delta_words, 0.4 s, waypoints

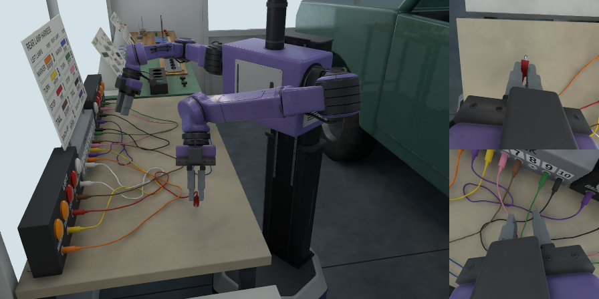R -375 507 1283, -30 91 -30, -70 0 72, 30. L -69 524 762, 1 87 -50, -100 0 -2, 12. Base. Camera 626, 0 46 89, 100 0 0

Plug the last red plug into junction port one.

R away 1 L left 1 away 1 close 12 B500500437
